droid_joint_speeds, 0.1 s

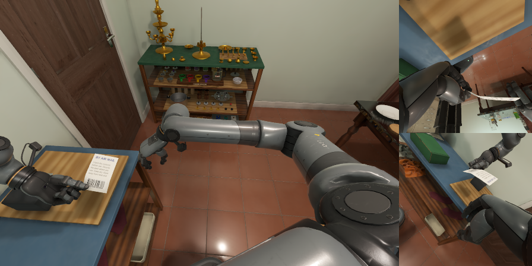R joints 47 46 -57 110 76 -57 -20, 506 -1 910, 1 0 -100, 12 99 0, 31, tips 17 23 123, 26 71 125, 6 71 125, -13 40 67. L joints 59 78 -74 93 141 -80 90, 463 218 957, -36 -93 -7, 19 -15 97, 0, tips 15 -40 123, 24 -47 124, 6 -45 64, -14 -43 56. Torso joints 691. Base. Camera 124 -29 1446, 63 -25 -73, -37 -93 0

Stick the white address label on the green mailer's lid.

[0.00, 0.00, 0.00, 0.00, 0.00, 0.00, 0.00, 0.67, 0.000, 0.000, 0.000, 0.000, 0.000, 0.000, 0.000, 0.000, 0.000, 0.000, 0.000, 0.000, -0.13, 0.04, -0.07, 0.13, 0.51, 0.09, 0.87, 1.00, 0.000, 0.000, 0.000, 0.000, 0.000, 0.000, 0.000, 0.000, 0.000, 0.000, 0.000, 0.000, 0.001, 0.000, 0.000, 0.00]
